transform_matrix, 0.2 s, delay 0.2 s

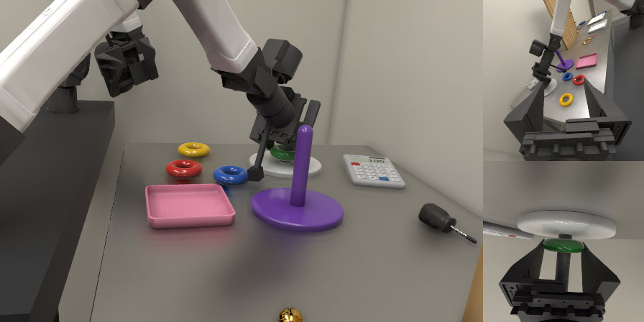R 531 83 833, 55 63 -54, -76 65 0, 69. L 226 237 994, 47 -87 -14, -84 -40 -36, 75. Camera 256 -751 1093, 20 93 -31, 98 -19 7
right matrix: -0.354 -0.756 0.550 0.531 -0.412 0.654 0.634 0.083 -0.840 -0.002 -0.543 0.833; gripper: 0.069
left matrix: -0.255 -0.843 0.474 0.226 -0.288 -0.402 -0.869 0.237 0.923 -0.358 -0.140 0.994; gripper: 0.075

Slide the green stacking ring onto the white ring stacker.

right matrix: -0.350 -0.757 0.552 0.532 -0.408 0.654 0.637 0.083 -0.843 -0.003 -0.538 0.824; gripper: 0.059
